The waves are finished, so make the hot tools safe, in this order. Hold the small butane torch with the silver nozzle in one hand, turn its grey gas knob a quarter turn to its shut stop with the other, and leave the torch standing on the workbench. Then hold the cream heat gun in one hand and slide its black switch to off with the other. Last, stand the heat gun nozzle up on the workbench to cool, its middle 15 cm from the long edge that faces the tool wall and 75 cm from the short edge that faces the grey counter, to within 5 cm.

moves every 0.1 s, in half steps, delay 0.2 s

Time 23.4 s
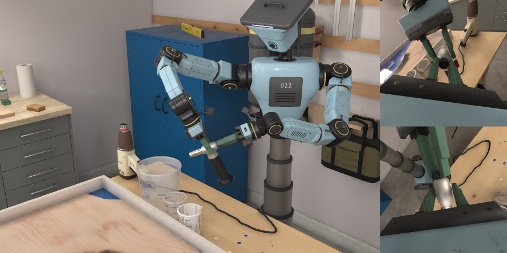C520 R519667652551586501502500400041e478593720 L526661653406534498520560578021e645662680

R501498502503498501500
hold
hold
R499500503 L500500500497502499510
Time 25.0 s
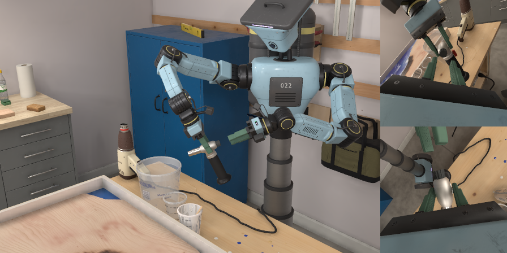C520 R517666653549587501500501400041e477592722 L538658653407538501526563573031e655661676

R418450544506520511500 L514504504535498486500
R417450546506520511500 L514502504535498486500
R417450548506520511500 L515502505536498487500
R417450546505522513500 L515502505536498487500
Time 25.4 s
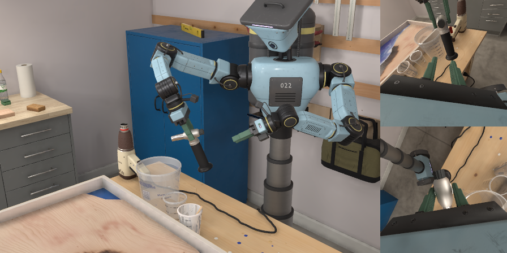C520 R500655662542591497485503401041e472591738 L542658654411545510530540587031e655658675

R415452542505522513500 L514502504533500486500
R414458539506520511500 L511500502528500488500
R411472529506520511500 L510500503520500491500
R407488518507522513500 L505500502513500495500e494502502
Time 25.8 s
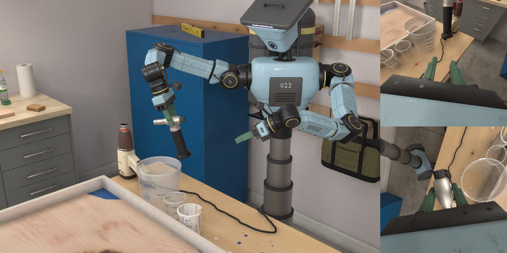C520 R482645672533594493469504405041e469594751 L545658655416549523532512594031e654655674

R399506504507522513500
R396522494505522513500 L500502500502500499500
R404536485505522513500
R410546479505522513500
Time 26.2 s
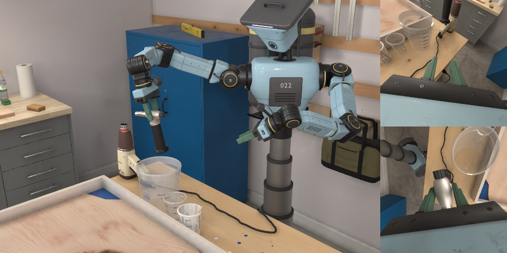C520 R461642677524597493454505411041e469593752 L547658656418550528533500595031e653655674

R420560473505522513500
R431570467505520513500
R440576468504518511500
R450578471503518509500
